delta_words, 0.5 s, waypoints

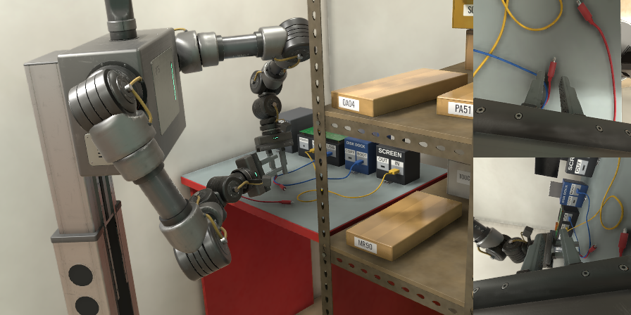R 60 557 1537, 69 -2 73, 29 93 -24, 26. L 79 643 1700, 11 94 -32, -95 0 -32, 25. Base. Camera 698, -3 32 95, 100 9 0

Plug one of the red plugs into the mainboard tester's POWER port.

R right 0 L right 4 down 39 near 14 tipaway 0 B500500500
